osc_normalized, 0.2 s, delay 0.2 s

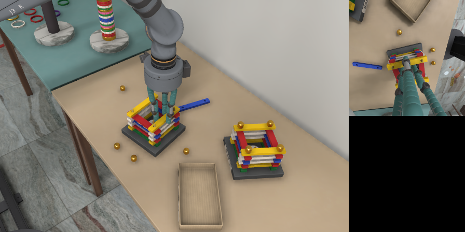R 636 -108 105, 0 0 -100, -75 -66 0, 27. Camera 256 -592 760, 45 51 -73, 78 -63 4

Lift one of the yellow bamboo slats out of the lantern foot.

[0.001, 0.000, 0.070, 0.000, 0.000, 0.000, 0.71]
